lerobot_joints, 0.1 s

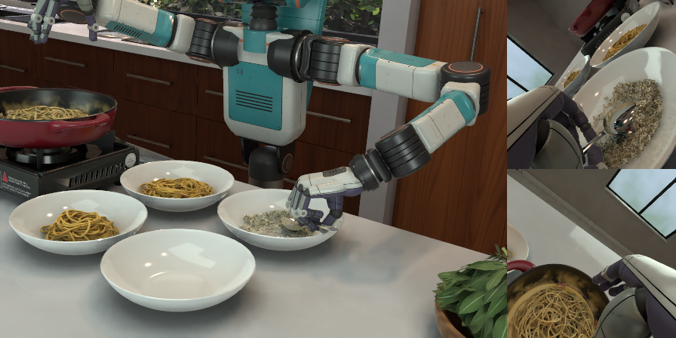R joints 113 36 -72 97 73 -104 65, 558 -129 307, 0 0 -100, 99 -17 0, 93, tips 15 -10 122, 21 103 119, 4 105 123, -13 105 119, -28 101 98. L joints 100 84 -106 88 144 -52 -80, 505 408 34, 22 -21 -95, -48 83 -29, 0, tips 18 -32 105, 20 -49 107, 6 -31 90, -9 -33 100, -18 -32 71. Torso joints 353. Camera 1415 919 490, -78 -53 -32, -58 82 5
{"right_j1.pos": 113.3, "right_j2.pos": 36.4, "right_j3.pos": -71.7, "right_j4.pos": 97.4, "right_j5.pos": 73.1, "right_j6.pos": -103.6, "right_j7.pos": 64.6, "right_grip.pos": 100, "right_thumb_x.pos": 14.8, "right_thumb_y.pos": -9.7, "right_thumb_z.pos": 122.0, "right_index_x.pos": 21.3, "right_index_y.pos": 103.4, "right_index_z.pos": 119.1, "right_middle_x.pos": 3.9, "right_middle_y.pos": 105.1, "right_middle_z.pos": 122.9, "right_ring_x.pos": -12.5, "right_ring_y.pos": 105.4, "right_ring_z.pos": 119.5, "right_little_x.pos": -28.4, "right_little_y.pos": 101.5, "right_little_z.pos": 98.4, "left_j1.pos": 100.3, "left_j2.pos": 83.6, "left_j3.pos": -106.3, "left_j4.pos": 87.9, "left_j5.pos": 143.9, "left_j6.pos": -52.4, "left_j7.pos": -80.4, "left_grip.pos": 0, "left_thumb_x.pos": 18.0, "left_thumb_y.pos": -31.9, "left_thumb_z.pos": 104.5, "left_index_x.pos": 20.4, "left_index_y.pos": -49.3, "left_index_z.pos": 107.4, "left_middle_x.pos": 6.2, "left_middle_y.pos": -30.5, "left_middle_z.pos": 89.9, "left_ring_x.pos": -8.8, "left_ring_y.pos": -32.7, "left_ring_z.pos": 100.3, "left_little_x.pos": -18.2, "left_little_y.pos": -32.0, "left_little_z.pos": 71.0, "t1.pos": 353.4}

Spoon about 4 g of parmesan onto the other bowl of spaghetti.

{"right_j1.pos": 113.2, "right_j2.pos": 36.5, "right_j3.pos": -71.7, "right_j4.pos": 97.3, "right_j5.pos": 73.0, "right_j6.pos": -103.6, "right_j7.pos": 64.6, "right_grip.pos": 100, "right_thumb_x.pos": 14.8, "right_thumb_y.pos": -9.7, "right_thumb_z.pos": 122.0, "right_index_x.pos": 21.3, "right_index_y.pos": 103.4, "right_index_z.pos": 119.1, "right_middle_x.pos": 3.9, "right_middle_y.pos": 105.1, "right_middle_z.pos": 122.9, "right_ring_x.pos": -12.6, "right_ring_y.pos": 105.3, "right_ring_z.pos": 119.5, "right_little_x.pos": -28.4, "right_little_y.pos": 101.5, "right_little_z.pos": 98.4, "left_j1.pos": 102.9, "left_j2.pos": 84.0, "left_j3.pos": -106.4, "left_j4.pos": 90.7, "left_j5.pos": 133.6, "left_j6.pos": -54.6, "left_j7.pos": -66.7, "left_grip.pos": 0, "left_thumb_x.pos": 17.4, "left_thumb_y.pos": -32.8, "left_thumb_z.pos": 103.7, "left_index_x.pos": 21.0, "left_index_y.pos": -45.6, "left_index_z.pos": 105.8, "left_middle_x.pos": 5.4, "left_middle_y.pos": -34.1, "left_middle_z.pos": 96.6, "left_ring_x.pos": -7.9, "left_ring_y.pos": -29.1, "left_ring_z.pos": 95.4, "left_little_x.pos": -18.2, "left_little_y.pos": -32.1, "left_little_z.pos": 71.1, "t1.pos": 353.5}
